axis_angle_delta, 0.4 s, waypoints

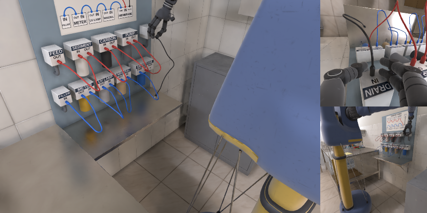R 914 -280 1221, 19 34 -92, -4 94 34, 27, tips 0 -26 176, 15 24 178, -15 24 178. Base. Camera -124 678 1644, 58 -58 -57, -69 -73 4

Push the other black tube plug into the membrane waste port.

position: -3.5 -2.2 1.7; rotation: 0.76 0.30 -0.57 6.8; gripper: 3.2; thumb: 0.0 -0.2 0.0; index: 0.0 0.2 0.0; middle: 0.0 0.2 0.0
base: 0.0 0.0 0.0
